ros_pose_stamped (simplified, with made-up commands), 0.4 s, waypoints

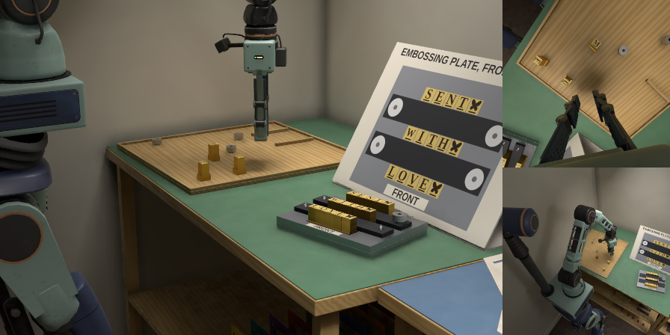R 489 -10 92, -1 -1 -100, 54 84 -1, 32. Base. Camera -292 -1476 498, 44 85 -28, 89 -46 -2
pose: {position: {x: 0.4885, y: -0.0096, z: 0.0923}, orientation: {x: -0.283, y: -0.959, z: 0.004, w: 0.002}}
gripper: {position: 0.0323}
base: {forward: 0.0000, left: 0.0000, turn_left: 0.000}

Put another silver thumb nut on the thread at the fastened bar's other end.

pose: {position: {x: 0.4856, y: 0.1036, z: 0.0915}, orientation: {x: 0.098, y: -0.995, z: -0.001, w: 0.003}}
base: {forward: -0.0001, left: 0.0000, turn_left: 0.000}
